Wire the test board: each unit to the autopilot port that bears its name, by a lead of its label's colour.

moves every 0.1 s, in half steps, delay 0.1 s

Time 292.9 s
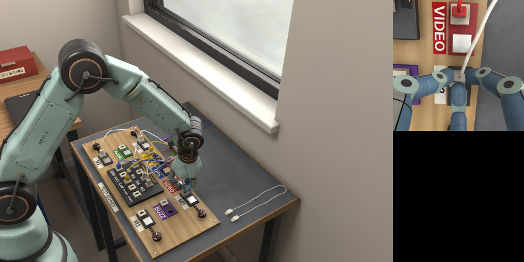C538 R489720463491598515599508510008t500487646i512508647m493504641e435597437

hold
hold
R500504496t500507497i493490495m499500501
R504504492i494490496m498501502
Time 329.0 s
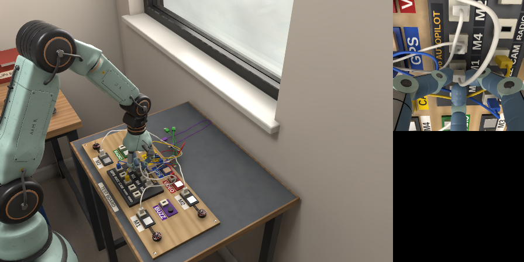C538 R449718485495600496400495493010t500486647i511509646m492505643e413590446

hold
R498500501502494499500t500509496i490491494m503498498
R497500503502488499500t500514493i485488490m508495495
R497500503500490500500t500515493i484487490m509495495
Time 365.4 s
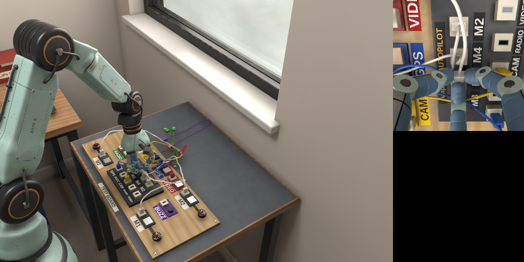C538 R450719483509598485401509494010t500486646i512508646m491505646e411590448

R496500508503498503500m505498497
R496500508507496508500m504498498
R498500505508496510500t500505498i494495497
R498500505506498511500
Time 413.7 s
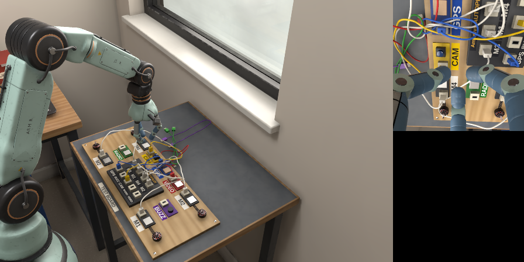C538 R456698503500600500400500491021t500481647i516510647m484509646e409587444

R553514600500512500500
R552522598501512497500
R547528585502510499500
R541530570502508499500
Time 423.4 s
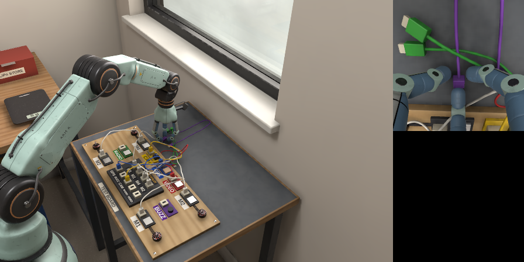C538 R468729539493600495511496401022t500481647i516510647m483509647e429626478

Rm501501501
R500506500
R503506501
hold
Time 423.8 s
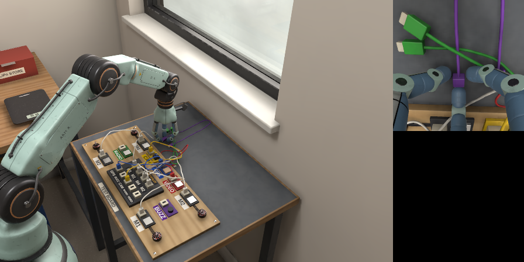C538 R467729538493600495511496401021t500482647i516510647m484510647e429626478

hold
R501504502t500505500i496497500m502499499
hold
Rt500505500i496497500
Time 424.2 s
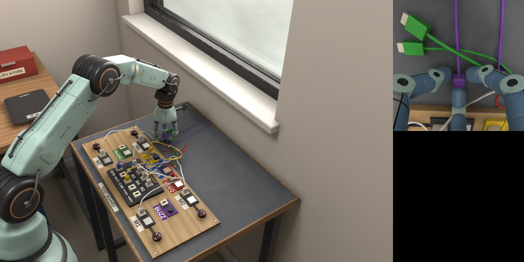C538 R467729539493600495511496401018t500484647i514509647m484510647e429626478

Rt500502499i497498498m504497498
Rt500507496i491494495m510493495
Rt500511494i486491492m515491492
Rt500512495i485491492m516490492
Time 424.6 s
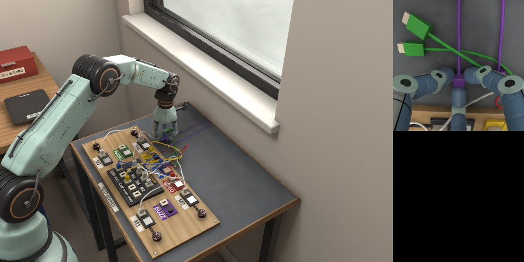C538 R467729539494600495511496401015t500486646i513508646m485509647e429626478

Rt500511495i486491492
hold
R500494500
R500484500
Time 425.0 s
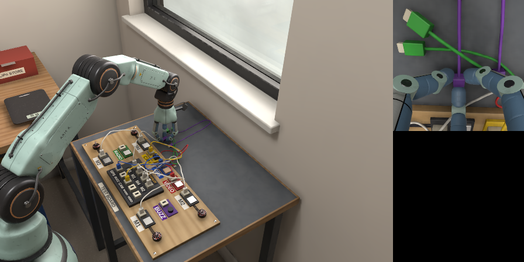C538 R467729539493600495511496401014t500486646i512508646m486509647e429626478

R500474500
R500470500
R501474502t500508497i490494495m511493494
R501482502
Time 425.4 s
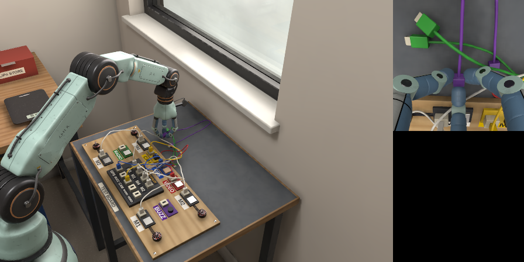C538 R467724539494600495511496401014t500486646i512508646m486509647e428623477

R500492500
Rt500508496
hold
hold
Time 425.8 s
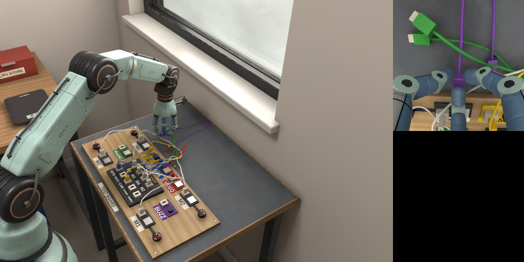C538 R467722539493600495511496401014t500486647i512508646m486508647e428623477

hold
hold
hold
hold
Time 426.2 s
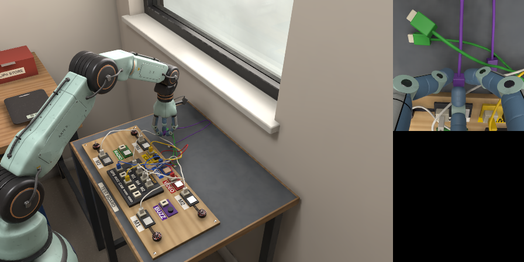C538 R467722539493600495511496401014t500486647i512508646m486508647e428623477

R498488501501500497500
R496472501504500494500
R494448502507500491500
R492430501508500488500
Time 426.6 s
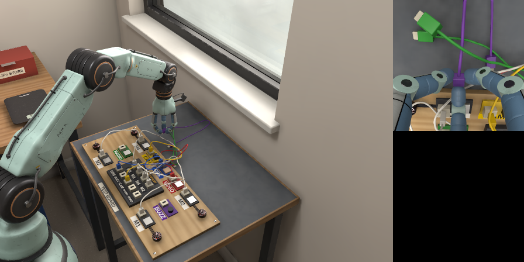C538 R467716539498600498510499401014t500486647i512508646m486508647e425617474

R487420500508500488500
R487416500510500486500
R489414500510500486500
R490416497510500486500
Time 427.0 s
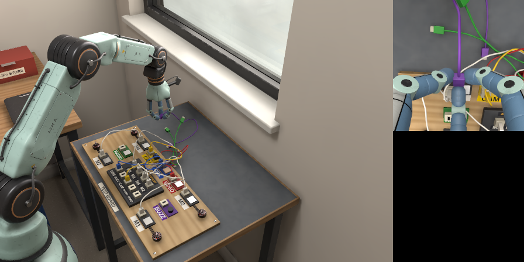C538 R465700539507600505511504401014t500486647i512508646m486508647e420607468

R492424496508500488500
R492436496507500489500
R495456498504500492500
R497474499503500497500
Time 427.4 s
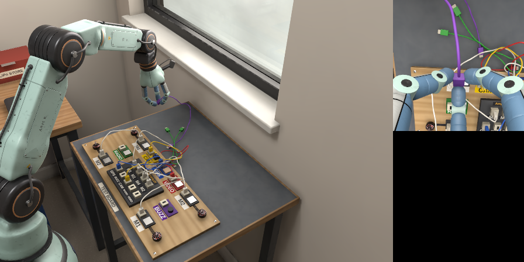C538 R463684539516598511511509401014t500486647i512508646m486508647e413598460

R500488500
hold
hold
hold
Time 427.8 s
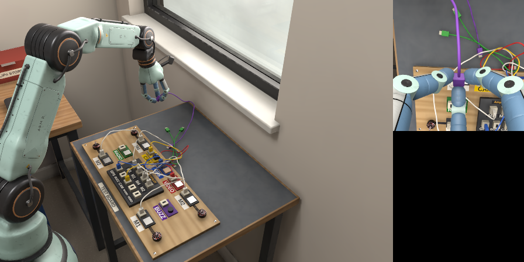C538 R463682539516598512511510401014t500486647i512508646m486508647e412596459

hold
hold
hold
hold
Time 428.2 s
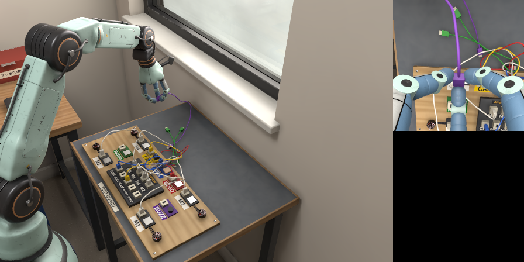C538 R463682539516598512511510401014t500486647i512508646m486508647e412596459

hold
hold
hold
R500490500501500497500
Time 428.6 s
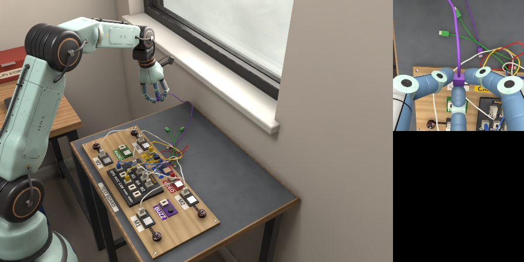C538 R463682539516598512511510401014t500486647i512508646m486508647e412596459

R502476499502500495500
R503456497504500494500
R503438497506500493500
R505430496505500492500
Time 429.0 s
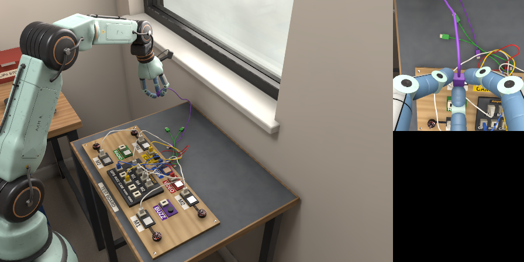C538 R464675539520597514512512401014t500486647i512508646m486508647e411594456

R505428496505500492500
R505424496507500491500
R504426494507500491500
R505426496507500491500
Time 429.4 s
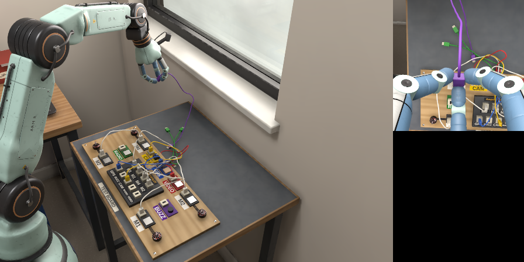C538 R465658538526595519513517402014t500486647i512508646m486508647e407590451

R505426496505500490500
R505428496505500490500
R507426497507500491500
R507426495507500491500
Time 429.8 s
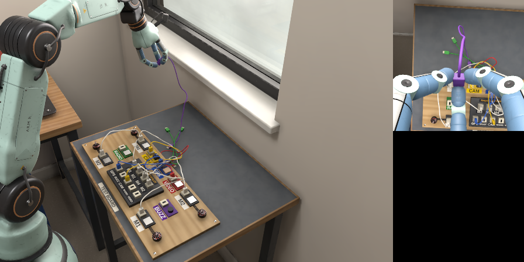C538 R467640537534591525514521403014t500486647i512508646m486508647e404586445

R505428496505500492500
R503436497505500492500
R503446497505500492500
R503460497
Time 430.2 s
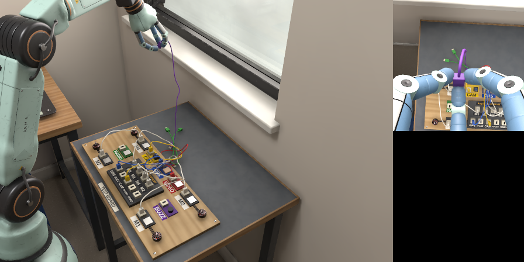C538 R468627536539588528516524404014t500486647i512508646m486508647e403585443

R502476499501500497500
R503490501
hold
R500500500
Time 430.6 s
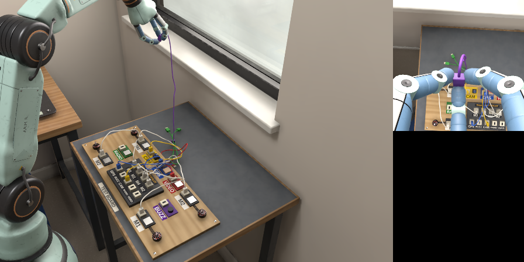C538 R468622536540587529516525404014t500486647i512508646m486508647e403585443

hold
hold
hold
R504494500503500497500
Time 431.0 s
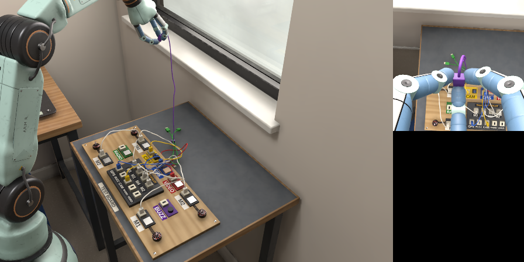C538 R468622536540587529516525404014t500486647i512508646m486508647e403585443

R509486501505500496500
R517476500506500493500
R528470500507500489500
R536468499510500486500
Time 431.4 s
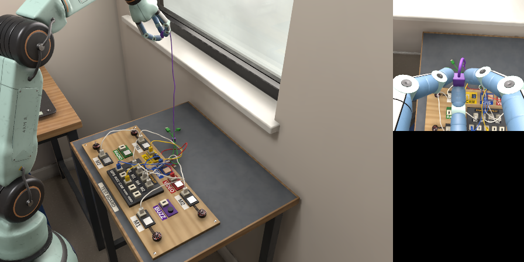C538 R471618536544584532517528405014t500486647i512508646m486508647e403585442

R539472500510500486500
R539478500508500488500
R534484500507500489500
R526488501505500492500t500507497i490492495m512494494
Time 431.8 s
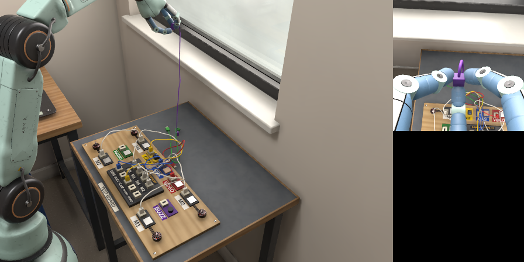C538 R481612537552576538520532408014t500486647i512508646m486508647e403584441

R515492499504500494500
R506498500
R502500499
hold
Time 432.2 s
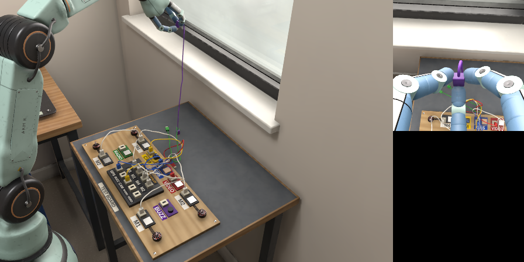C538 R483611537554574539521533408014t500486647i512508647m486508647e403584440

hold
R498496505502500499500
R496490512503500497500
R493482522502500495500
